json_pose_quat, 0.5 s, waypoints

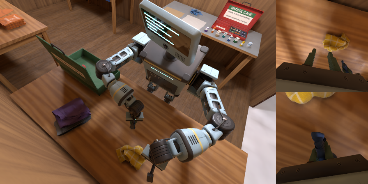R 455 5 68, 4 1 -100, 61 -79 2, 16. L 619 221 219, -1 1 -100, 0 -100 -1, 39. Base. Camera 785 160 941, -53 -26 -81, -57 81 11
{"right": {"position": [0.455, 0.005, 0.068], "rotation": [0.003, 0.946, 0.323, 0.018], "gripper": 0.016}, "left": {"position": [0.619, 0.221, 0.219], "rotation": [0.005, -1.000, 0.002, 0.003], "gripper": 0.039}, "base": [0.000, 0.000, 0.000]}

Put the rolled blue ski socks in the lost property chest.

{"right": {"position": [0.381, -0.084, 0.150], "rotation": [0.003, 0.967, 0.253, 0.021], "gripper": 0.008}, "left": {"position": [0.618, 0.221, 0.218], "rotation": [0.004, -1.000, 0.003, 0.003]}}
